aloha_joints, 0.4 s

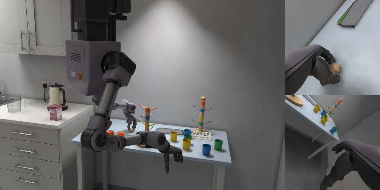R joints -37 13 120 2 -37 -5, 303 -328 914, 17 -17 -97, 97 22 13, 96, tips 15 -12 123, 26 105 124, 5 106 125, -11 40 66, -27 37 59. L joints 25 14 49 8 -51 13, 550 429 836, -20 -7 -98, -92 -33 21, 46, tips 15 -16 124, 23 -77 125, 5 -77 125, -11 -40 66, -27 -38 60. Torso joints 616. Base. Camera -582 -1200 1568, 59 78 -22, 80 -60 3
[0.440, 0.246, 0.861, 0.140, -0.893, 0.220, 0.48, 0.015, -0.016, 0.124, 0.023, -0.077, 0.125, 0.005, -0.077, 0.125, -0.011, -0.040, 0.066, -0.027, -0.038, 0.060, -0.649, 0.229, 2.103, 0.042, -0.648, -0.086, 1.00, 0.015, -0.012, 0.123, 0.026, 0.105, 0.124, 0.005, 0.106, 0.125, -0.011, 0.040, 0.066, -0.027, 0.037, 0.059, 0.616, 0.000, 0.000, 0.000]

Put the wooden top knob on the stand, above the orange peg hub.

[0.442, 0.244, 0.845, 0.138, -0.879, 0.218, 0.35, 0.015, -0.022, 0.124, 0.023, -0.069, 0.125, 0.005, -0.069, 0.125, -0.011, -0.040, 0.066, -0.027, -0.038, 0.060, -0.649, 0.229, 2.103, 0.042, -0.648, -0.086, 1.00, 0.015, -0.012, 0.123, 0.026, 0.105, 0.124, 0.005, 0.106, 0.125, -0.011, 0.040, 0.066, -0.027, 0.037, 0.059, 0.616, 0.000, 0.000, 0.000]
